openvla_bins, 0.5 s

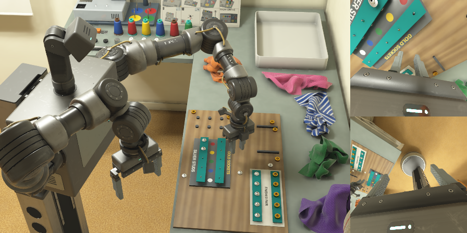R -93 169 1320, 3 75 66, -77 44 -46, 110. L 235 120 1944, 2 75 66, 88 -33 35, 30. Base. Camera 1452, -3 -75 -66

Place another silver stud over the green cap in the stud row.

128 128 128 128 128 128 255 207 145 112 130 183 176 70 128 128 128
